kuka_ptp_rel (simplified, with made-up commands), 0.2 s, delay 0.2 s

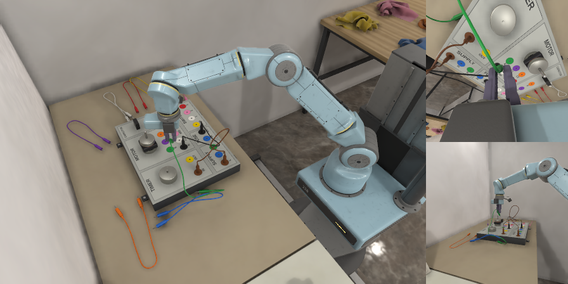R joints 44 41 26 66 -41 91 -108, 586 -306 190, 2 4 -100, 87 -49 0, 10. Torso joints 427. Base. Camera 795 353 918, -32 -59 -74, -87 49 -2

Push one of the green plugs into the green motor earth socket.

PTP_REL {A1 4.66, A2 4.20, A3 2.67, A4 -1.81, A5 4.94, A6 -0.39, A7 -4.43}
GRIP(0.0)
